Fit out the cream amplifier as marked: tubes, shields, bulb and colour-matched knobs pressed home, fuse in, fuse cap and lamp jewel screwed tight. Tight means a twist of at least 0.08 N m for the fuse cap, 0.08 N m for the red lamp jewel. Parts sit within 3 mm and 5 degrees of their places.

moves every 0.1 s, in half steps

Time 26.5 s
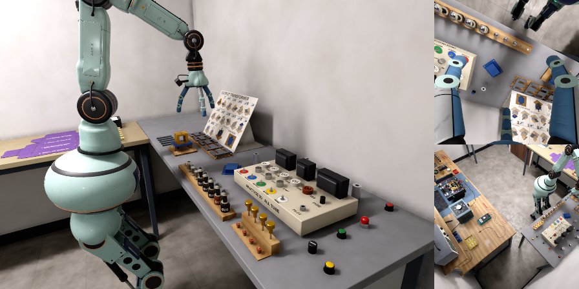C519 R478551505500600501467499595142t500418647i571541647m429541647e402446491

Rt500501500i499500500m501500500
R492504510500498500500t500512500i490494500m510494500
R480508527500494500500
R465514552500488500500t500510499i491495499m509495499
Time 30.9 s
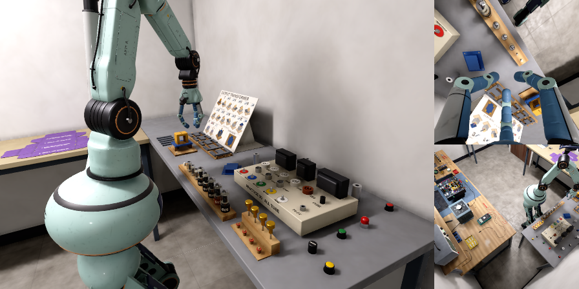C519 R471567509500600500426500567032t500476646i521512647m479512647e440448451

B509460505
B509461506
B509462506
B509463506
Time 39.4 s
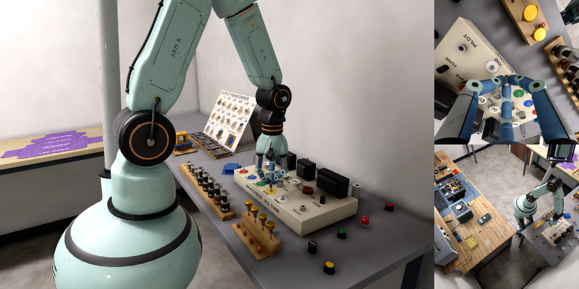C519 R538592426500600501428499570005t500490646i509505646m491505646e495455406

R575508420498514499500
R571508425498512500500
R561510436500510500500
R543514457500508498500
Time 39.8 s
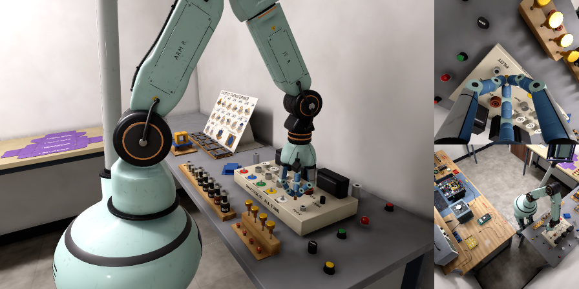C519 R552594411499600501435499576005t500490646i509505646m491505646e504458401

R525514475
R510510489498502499500
hold
hold
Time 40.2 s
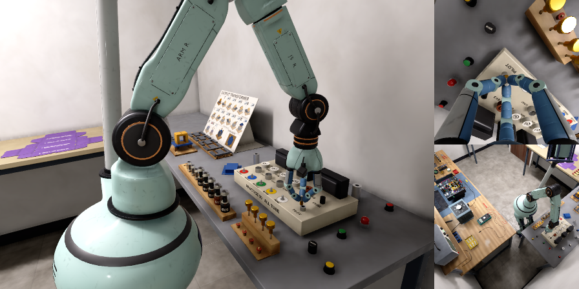C519 R554596409500600500436500577005t500490646i509505646m491505646e507460400

hold
R505502503
R508504506
R508506506
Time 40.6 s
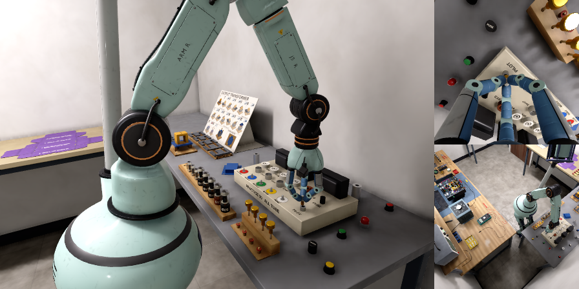C519 R555597410500600500436500577005t500490646i509505646m491505646e507461401

R505506505
R502504501
R500504500
R500506500
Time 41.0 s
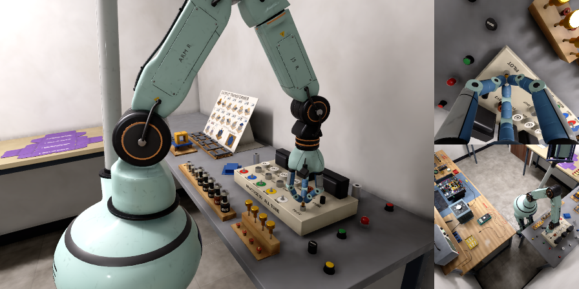C519 R555598410500600500436500577005t500490646i509505646m491505646e508461401

R500506500
R500506500
R500506500
hold
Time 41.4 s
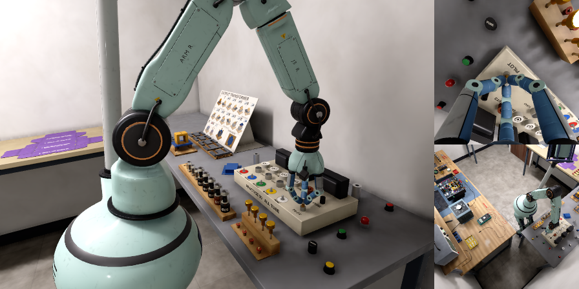C519 R555599410500600500436500577005t500490646i509505646m491505646e509462401

R500502500
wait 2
R500504500
R500508500
hold
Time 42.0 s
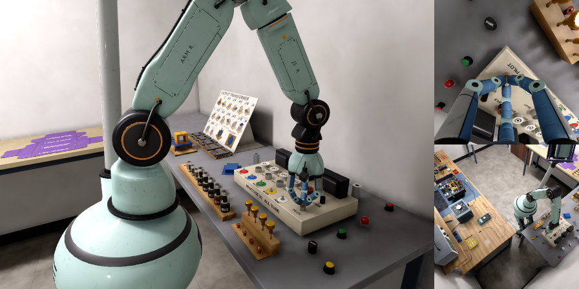C519 R555600410500600500436500577005t500490646i509505646m491505646e510463401

R500504500
hold
hold
hold
Rt500505498i493497496m507496496
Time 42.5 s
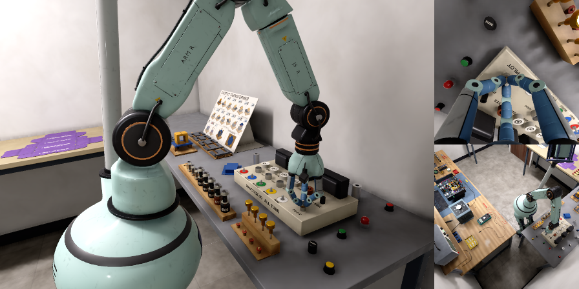C519 R555601410500600500436500577005t500490646i509505646m491505646e511463401

Rt500499500i499500500m501500500
Rt500498500i502501500m498501500
Rt500496500i503502500m497502500
hold
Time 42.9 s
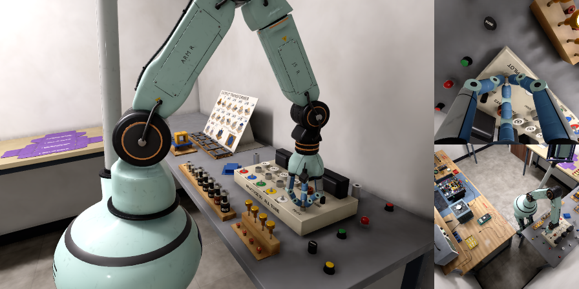C519 R555601410500600500436500577010t500487646i511506646m489506647e511463401

Rt500499500i502501500
Rt500499500m499501500
Ri501501500m499501500
R500494500t500499500
R500484500
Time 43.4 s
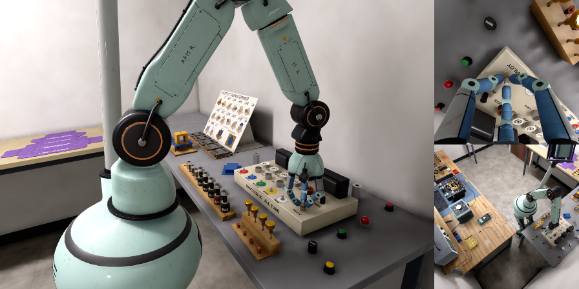C519 R555600410500600500436500577015t500485646i513508646m487508647e510463401

R500480500
R500484500
R502490500
hold
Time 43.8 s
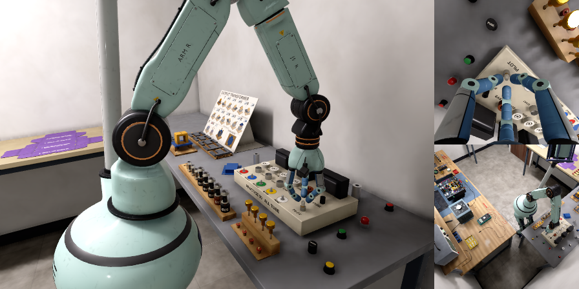C519 R556597410500600500436500577015t500485646i513508646m486508647e508461401

hold
hold
Rt500504500i496498500m504498500
hold
Rt500504500i496497500m504497500
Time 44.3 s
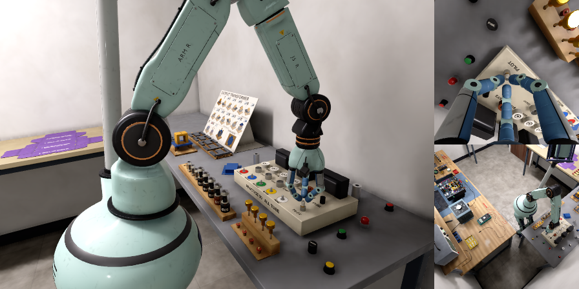C519 R556597410500600500436500577008t500488646i510506647m489506647e508461401

Rt500504500i496497500m505497500
Rt500504500i496497500
Rt500504500i495498500m505497500
Rt500504501i496498500m504498500
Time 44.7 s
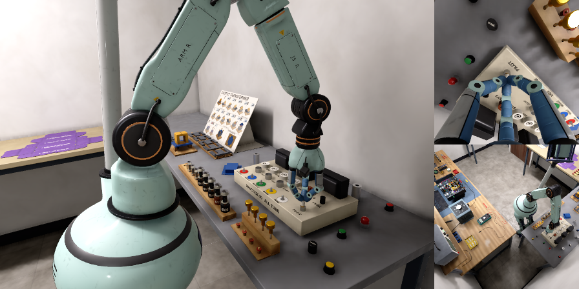C519 R556597410500600500436500577000t500492647i507504648m493504648e508461401

Rt500503498i495497497m505497497
R500502500t500505497i493496496m507496496
R500508500t500505497i493496496m507496496
R500514500t500505498
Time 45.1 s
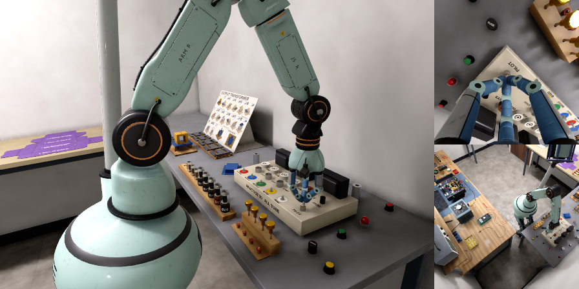C519 R556598410500600500436500577000t500492647i506503647m494503647e508461401

R500516500
R498520500
R498528500t500507497i491495495m509495495
R500532500t500507497
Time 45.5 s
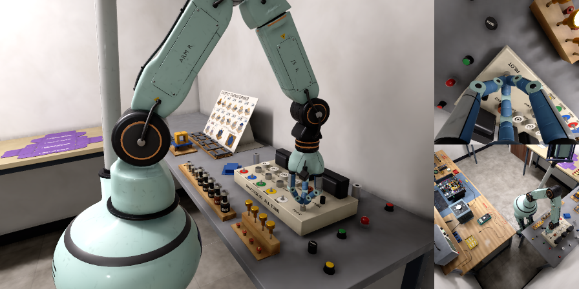C519 R556599410501600500436500577000t500493646i506502646m494502646e510462401

R500532500
R500532498
hold
R498524500
R498510500
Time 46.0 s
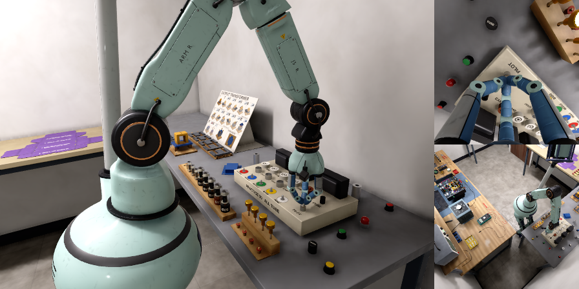C519 R556599410501600500436500577000t500493646i506503646m494503646e510462401

R498494500
R500480500
R500476500
R500480498t500506497i490495495m510494495
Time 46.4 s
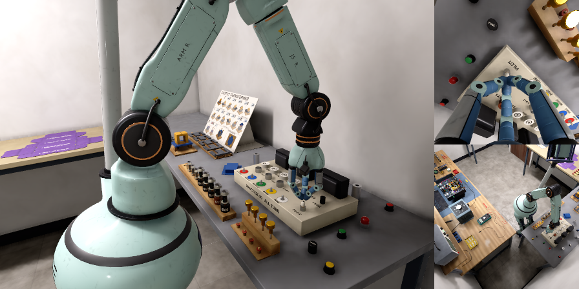C519 R556595410500600500436500577000t500494647i506503647m494503647e507461401

R500490500t500508496i489494494m511494494
R500496500t500509495i488493492m513493492
Rt500510494i486492491m514492491
Rt500511494i485492490m515491490
Rt500512494i484491490m516491490
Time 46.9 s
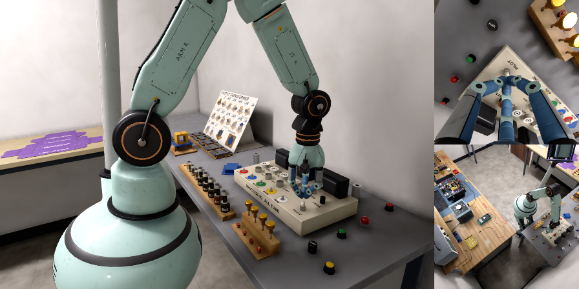C519 R556594410500600500436500577000t500493647i506503647m494503647e506460400

R494500508500498500500t500509495i487493491m513493491
R478500522500494500500t500498498i498500496m502499496
R460498540500490500500t500486499i511507499m489507499
R444498559500488500500t500483500i515509500m485509500
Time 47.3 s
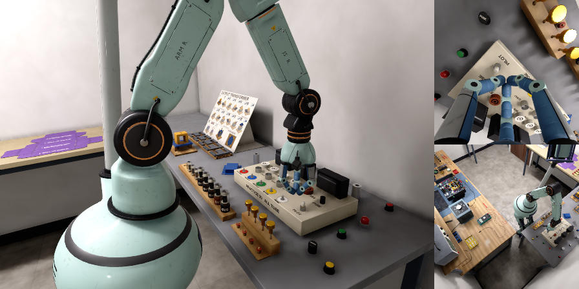C519 R550594416500600500432500573010t500485646i510506645m490506646e504459402

R431498572500484500500
R428496575500482500500
R426496575500482502500t500499500
R424496578502482501500i501500500
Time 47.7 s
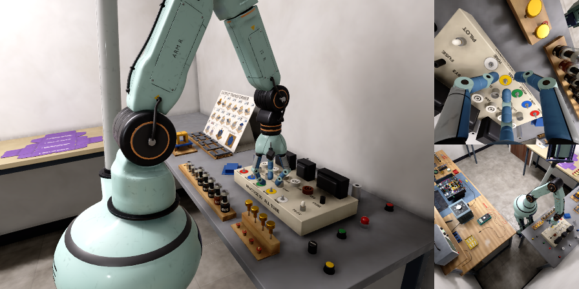C519 R534593433500600499423501564032t500476646i521512647m479512647e496456408

R426498577502484501500
R426498577500484502500
R426496577500482502500
R426496577502482501500
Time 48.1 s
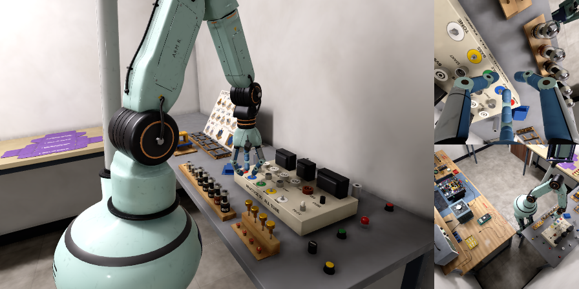C519 R517592450500600500415501553032t500476646i521512646m479512647e489455414

R425498580502482501500
R427498579500482502500
R427498579500482502500
R426498577502482501500
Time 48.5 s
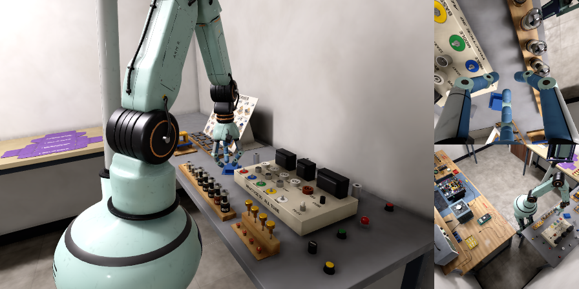C519 R501592466500600500409501541032t500476646i521512646m479512647e484455421

R426500577502482501500
R425500580500482502500
R425502580500484502500
R425506580500484502500
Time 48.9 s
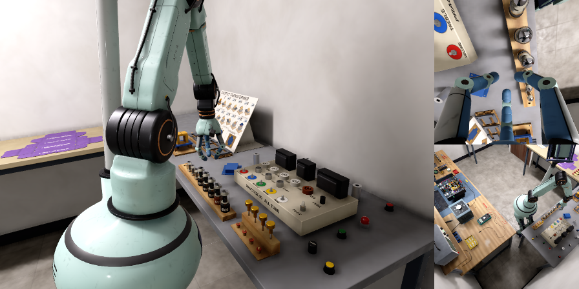C519 R485592483500600500404500529032t500476646i521512646m479512647e478458430

R427510579500482502500
R427512579502482501500
R428518577502482500500
R429526575500482500500
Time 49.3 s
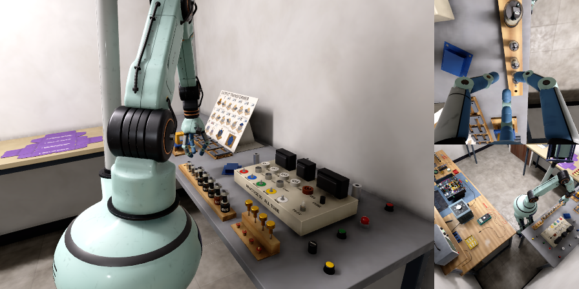C519 R469595500501600500401501516032t500476646i521512646m479512647e472464442

R436536567500486502500
R450546555502488501500
R468548537502492501500
R484542518
